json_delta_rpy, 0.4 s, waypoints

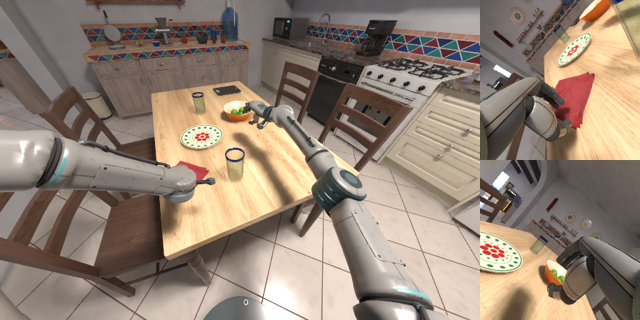R 851 -67 157, 52 35 -78, 65 42 63, 45, tips 15 18 122, 21 77 123, 4 77 123, -13 78 119, -28 80 107. L 522 193 56, 16 16 -98, -92 -34 -20, 33, tips 15 -24 122, 21 -71 123, 4 -71 123, -12 -72 120, -27 -74 108. Camera 132 -3 545, 73 -3 -69, -4 -100 0

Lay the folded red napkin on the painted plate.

{"right": {"position": {"x": 0.1, "y": -0.1, "z": -0.1}, "thumb": {"thumb_x": 0.1, "thumb_y": -0.2, "thumb_z": 0.0}, "middle": {"middle_x": 0.0, "middle_y": -0.8, "middle_z": 0.0}, "little": {"little_x": 0.0, "little_y": 0.1, "little_z": -0.2}}, "left": {"position": {"x": 17.7, "y": 0.4, "z": -19.8}, "rotation": {"roll": -8.5, "pitch": 7.8, "yaw": -7.7}, "thumb": {"thumb_x": -0.1, "thumb_y": -0.3, "thumb_z": -0.1}, "index": {"index_x": 0.0, "index_y": 0.4, "index_z": 0.0}, "ring": {"ring_x": 0.0, "ring_y": 0.1, "ring_z": 0.0}, "little": {"little_x": 0.0, "little_y": 0.0, "little_z": 0.2}}}
